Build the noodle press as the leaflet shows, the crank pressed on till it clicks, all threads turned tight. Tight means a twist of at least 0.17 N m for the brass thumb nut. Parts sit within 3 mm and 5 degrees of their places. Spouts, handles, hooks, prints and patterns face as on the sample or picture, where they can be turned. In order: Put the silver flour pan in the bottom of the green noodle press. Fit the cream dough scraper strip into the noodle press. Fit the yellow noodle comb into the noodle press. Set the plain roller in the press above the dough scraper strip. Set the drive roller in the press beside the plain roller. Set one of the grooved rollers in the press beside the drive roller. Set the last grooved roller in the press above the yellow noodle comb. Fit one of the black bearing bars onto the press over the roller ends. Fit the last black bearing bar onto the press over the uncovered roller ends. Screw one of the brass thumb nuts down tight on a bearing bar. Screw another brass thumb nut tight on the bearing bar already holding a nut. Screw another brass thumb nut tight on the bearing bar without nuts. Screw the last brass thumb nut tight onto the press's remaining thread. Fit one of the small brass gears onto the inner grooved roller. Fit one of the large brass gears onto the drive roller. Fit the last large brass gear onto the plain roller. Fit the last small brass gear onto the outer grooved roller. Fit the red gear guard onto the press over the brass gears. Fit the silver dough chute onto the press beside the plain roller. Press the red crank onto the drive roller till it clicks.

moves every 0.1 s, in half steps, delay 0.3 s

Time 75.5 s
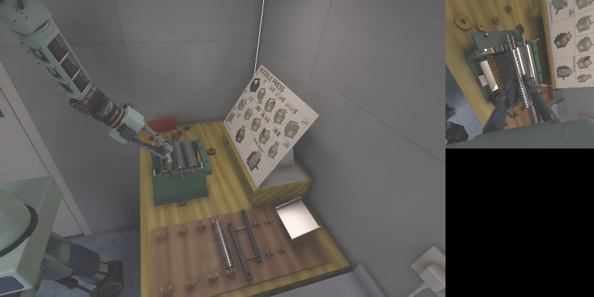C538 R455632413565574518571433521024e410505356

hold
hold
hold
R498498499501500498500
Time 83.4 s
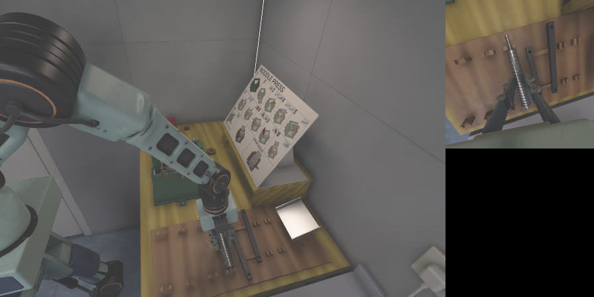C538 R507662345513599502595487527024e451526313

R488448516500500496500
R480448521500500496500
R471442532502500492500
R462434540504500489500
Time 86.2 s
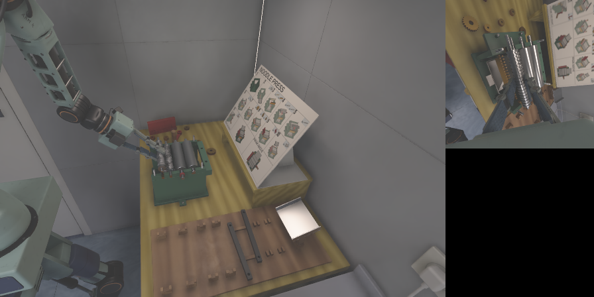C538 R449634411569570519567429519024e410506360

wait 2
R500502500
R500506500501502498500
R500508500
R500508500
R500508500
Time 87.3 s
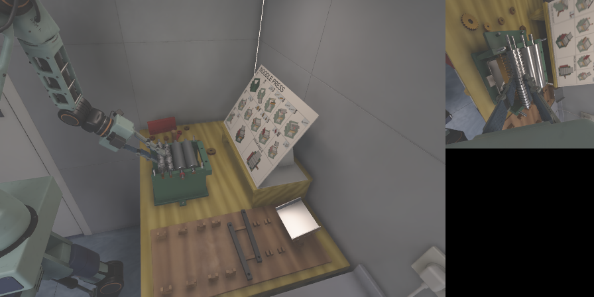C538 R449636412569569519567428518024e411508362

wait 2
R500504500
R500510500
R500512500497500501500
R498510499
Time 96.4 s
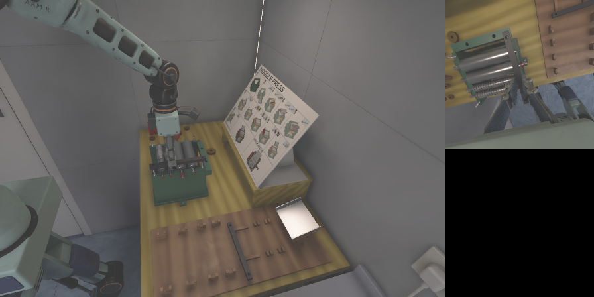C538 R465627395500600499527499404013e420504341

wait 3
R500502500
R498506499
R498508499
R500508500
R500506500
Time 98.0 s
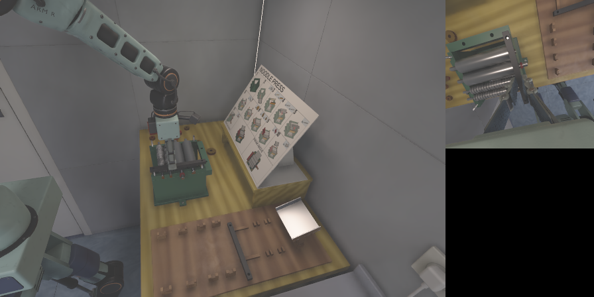C538 R465630394501600498527498404013e422505343

R501512498e512508503
R499512497
R501512498502500501500
R501510498504500500500
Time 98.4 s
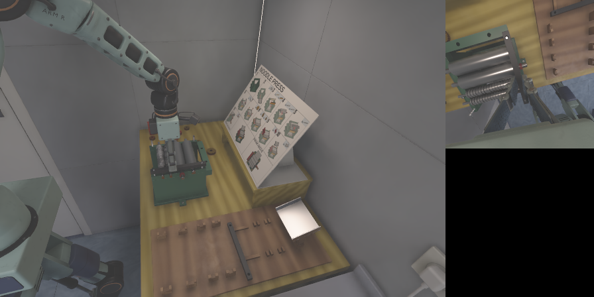C538 R465632395502600494527493404013e424507345

R500504500504500500500
R500500500
hold
hold
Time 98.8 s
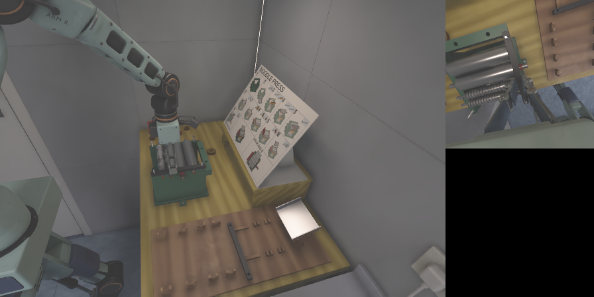C538 R465634395501600496527496404013e425507344

R500500500500500500510
R500500500500500500508
hold
hold
hold
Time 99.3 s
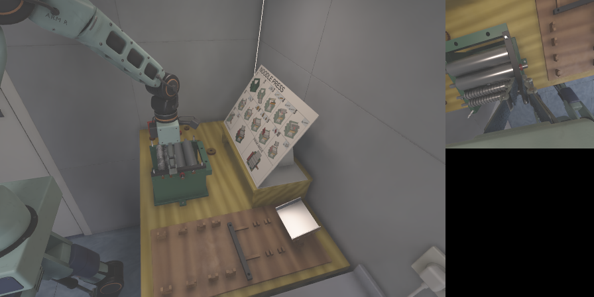C538 R465634394501600496527496404016e425507344

hold
R500490500
R501478498500502500500
R512470491500510500500
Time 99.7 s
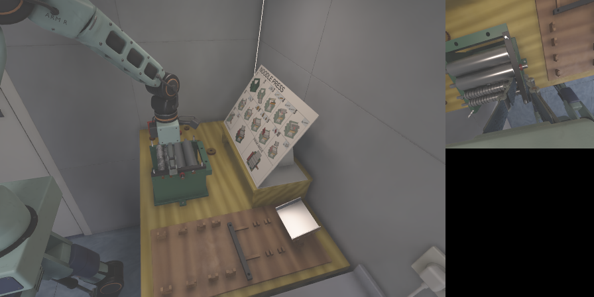C538 R465634395501600496527496404021e425507344

R523472481500518500504
R537484469500530500500
R548496459500540500500
R563502447501552498500
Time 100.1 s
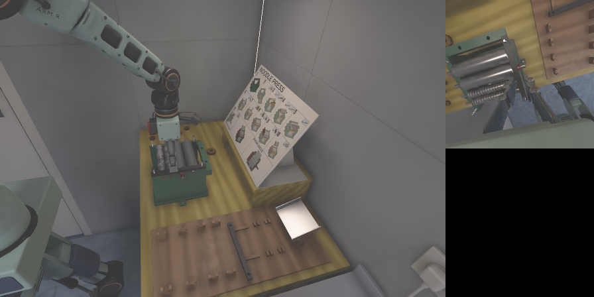C538 R467629393501600496520496402023e422506342

R574506439501560498500
R578514433501564498500
R580524434501564498500
R576532436501562498500
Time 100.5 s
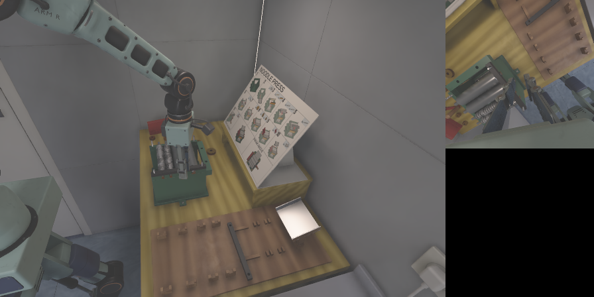C538 R480629382500600497483497402026e426507340

R572540438501558498500
R569548439499558497500
R567552442499554497500
R565558446501552498500
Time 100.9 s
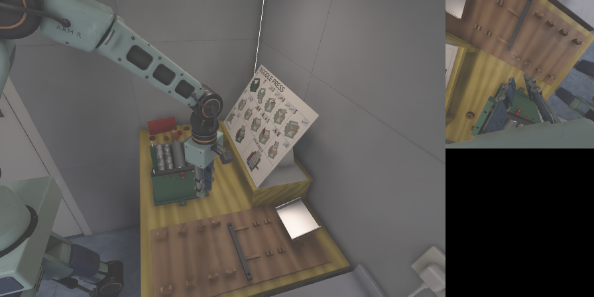C538 R497635368499600498440498420026e435512338

R561560448501550498500e553548490
R555556451499546497500
R544546461499536497500
R530530474501524498500
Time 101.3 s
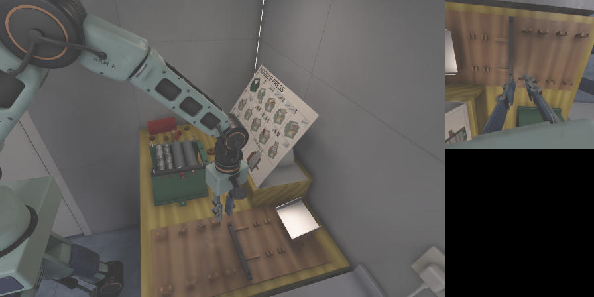C538 R511648355499600498413498451026e447522337

R518518485501516498500
R509508493
hold
hold
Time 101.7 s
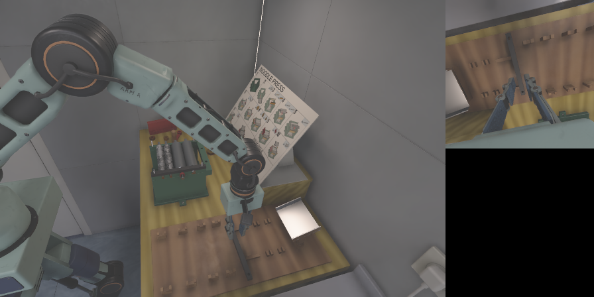C538 R518655349499600499405499470026e453529336

hold
R500500500
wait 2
R500510500
R500522500
R500530500
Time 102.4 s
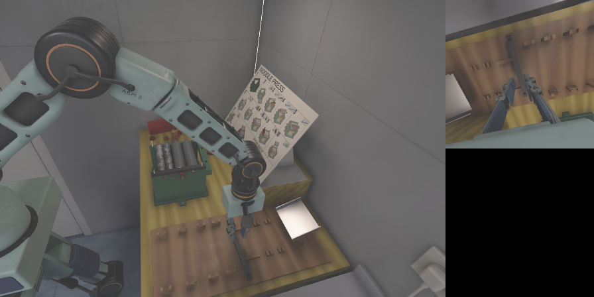C538 R518655349500600499405499470026e453529336

R500532500
R500530500
R502522501
R500512500
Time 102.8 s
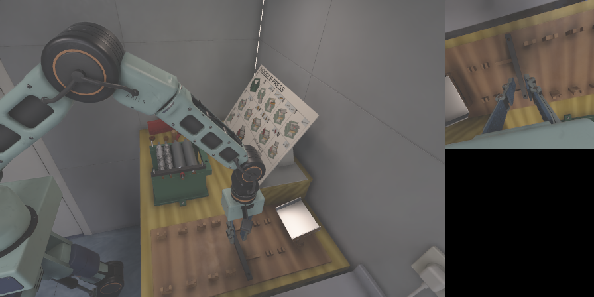C538 R518660349500600499405499470026e455532337

hold
hold
R500500500500500500474
hold
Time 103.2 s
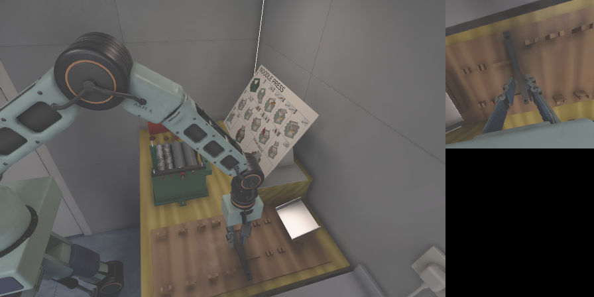C538 R519664349500600499405499470026e457534337

hold
hold
hold
hold
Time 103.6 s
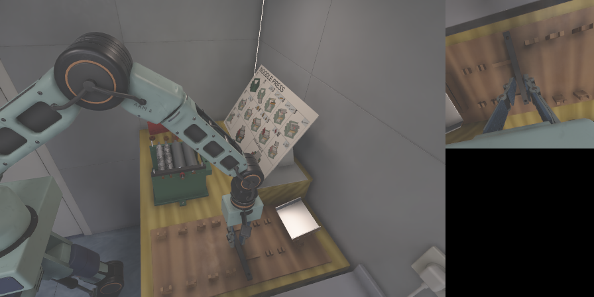C538 R519664349500600499405499470014e457534337

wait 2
R500486500
R499472502
R497458505500498500500
R491450511500494500500
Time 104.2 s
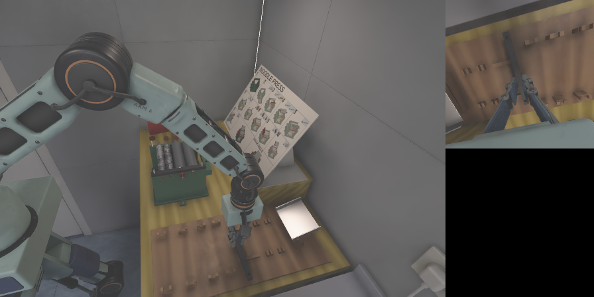C538 R519664349500600499405499470013e457534337

R485440521500488500500
R474436531500484500500
R467428543500478500500
R459420552500472500500
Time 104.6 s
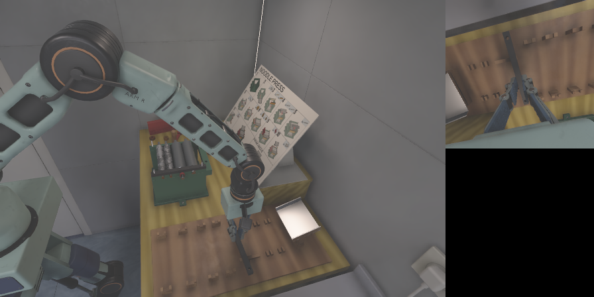C538 R518656350500600499405500468013e453529337

R455420559499470502500
R451428562499468502500
R449438570499464502500
R444446574499462502500
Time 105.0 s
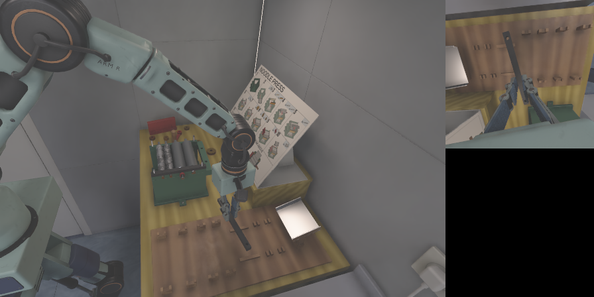C538 R509639360501600499413500451013e440517339

R441456579500460500500e465478507
R438468579500458500500
R437482581500456500500
R437490586501456503500
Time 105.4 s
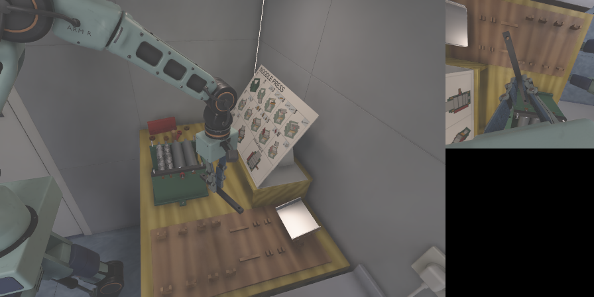C538 R498626376500600499430499429013e431510341

R435496585501456503500
R435498585500456500500
R434500586500456500500
R434500586502456501500
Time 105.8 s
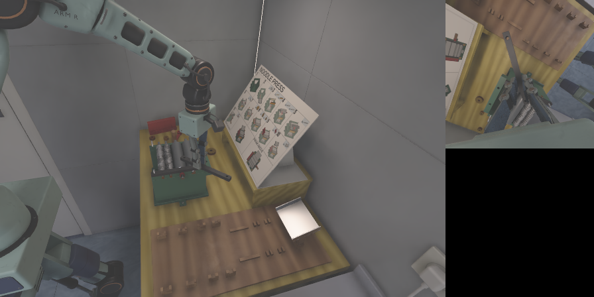C538 R484622394500600498457499410013e427509346

R435500585502456501500
R436498583500456500500
R438498579500458500500
R444502574502462501500
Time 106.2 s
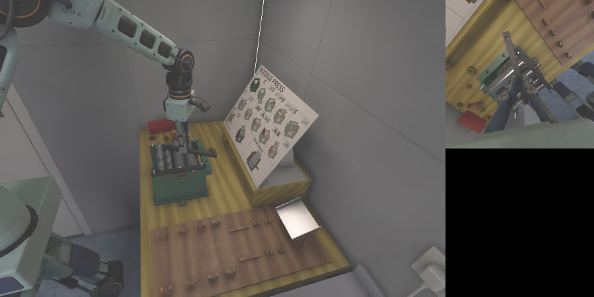C538 R470623413500600499489499401013e425510353

R457506556502472501500
R471512541502480501500
R483518525503488499500
R491520511501494498500
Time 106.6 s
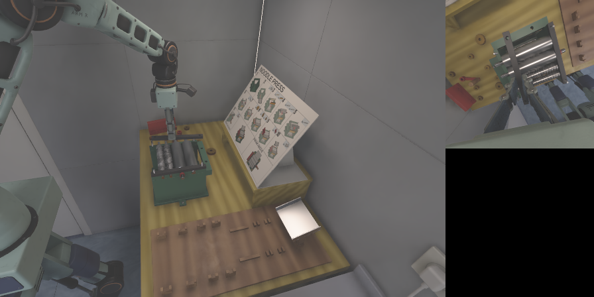C538 R457623429500600499519499402013e424513360

R496514502500498500500
hold
hold
hold
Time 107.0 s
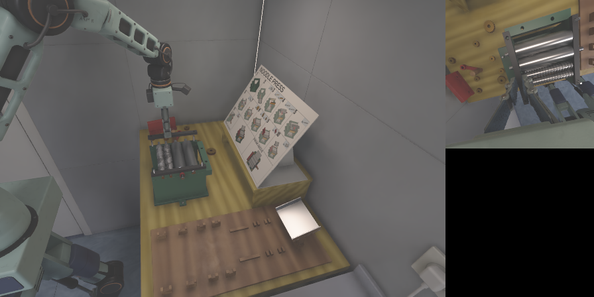C538 R454627434501600499527499404013e425515363

hold
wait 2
R498502499
R498506499
R500510500
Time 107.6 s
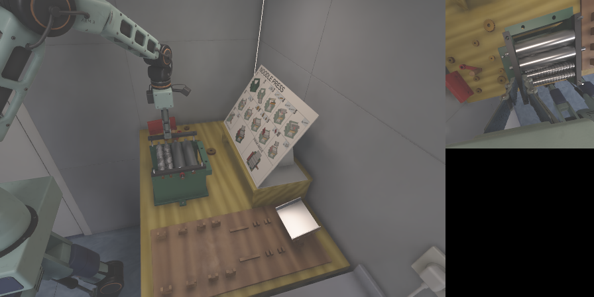C538 R454627434501600499527499404013e425515363

R500508500
R500504500
hold
hold
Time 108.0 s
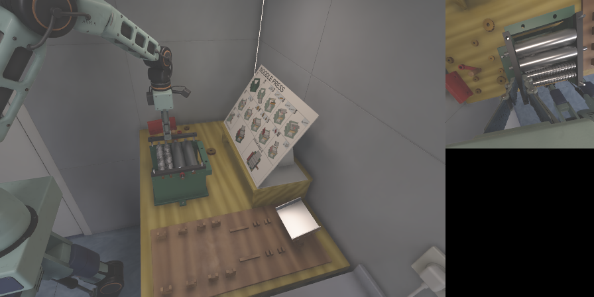C538 R454629434500600499527499404013e425516364

R500502500503500499500
R500506500507500500500
R500510500507500500500
R500512500504500500500e510502492
R499514502
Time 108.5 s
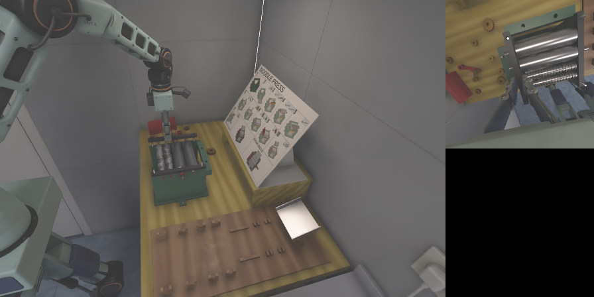C538 R454630434501600500527500404013e426516363

R499514502
R499510502498500499500
R500510500495500497500
hold
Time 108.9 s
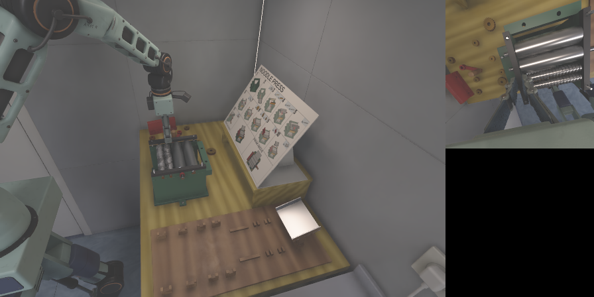C538 R454633434500600503527503404013e427516362

hold
hold
R500500500
R500490500
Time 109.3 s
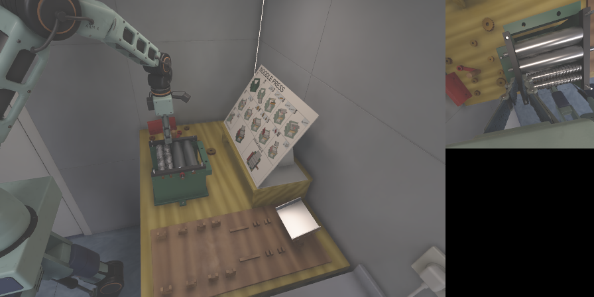C538 R454633434502600501527500404013e427517364

R500478500
R498468499
R498472499498500499500
R501482498497500498500
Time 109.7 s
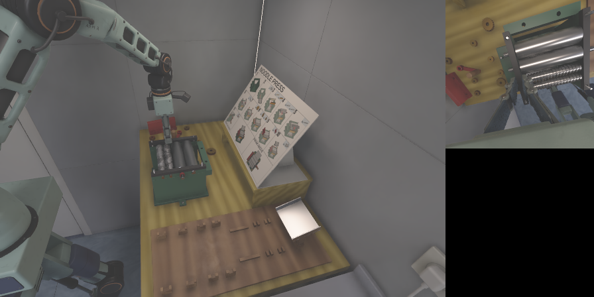C538 R454632434501600501527500404013e426516363

R500490500
R500496500
hold
hold
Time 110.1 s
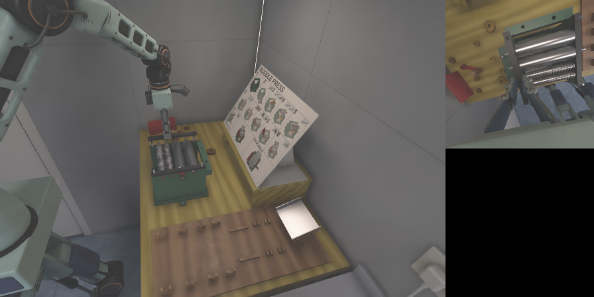C538 R454627434502600499527499404013e425515363

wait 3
R500504500
R500508500
R500510500
R500510500
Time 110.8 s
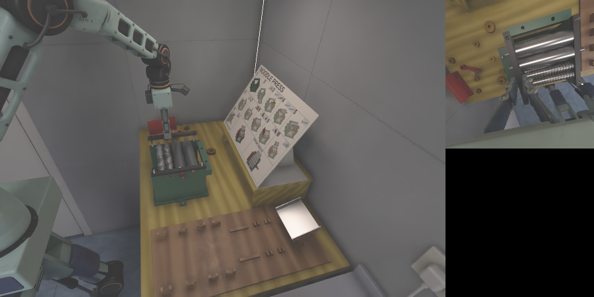C538 R454627434502600499527499404013e425515363

hold
hold
hold
R500502500504500500500
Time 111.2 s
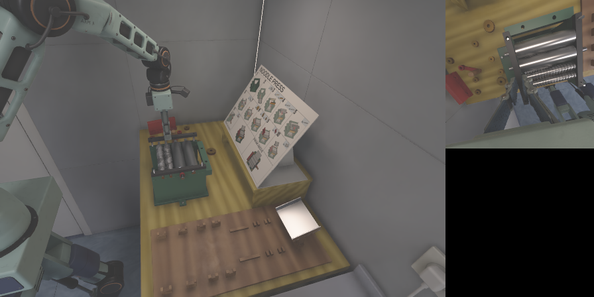C538 R454629434502600499527499404013e425516363

R500506500508500502500
R500510500508502502500
R497512501
R499514502503500499500
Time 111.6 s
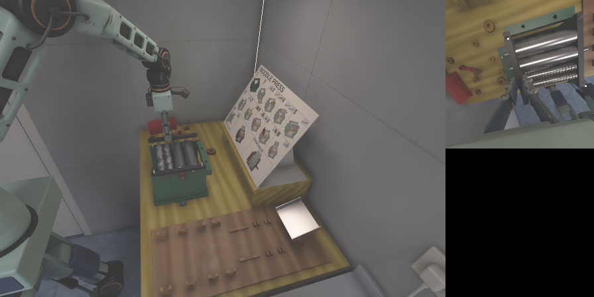C538 R454630434502600501527501404013e426515362

R499514502
R499512502498500499500
R500510500494500499500
hold
